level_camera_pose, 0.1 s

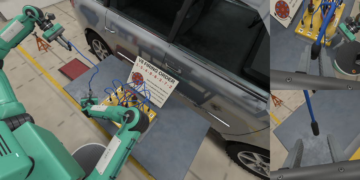R -301 839 461, -26 52 81, 97 16 20, 46. L -376 513 613, 61 75 -25, -43 5 -90, 15. Base. Camera 1023, 5 85 53, 100 -6 0
R425710365474552581597516520046 L406628403561575475457505410015 B500500500

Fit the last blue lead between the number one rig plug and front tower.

R425711366474553581597517520046 L406628403561575475457505410000
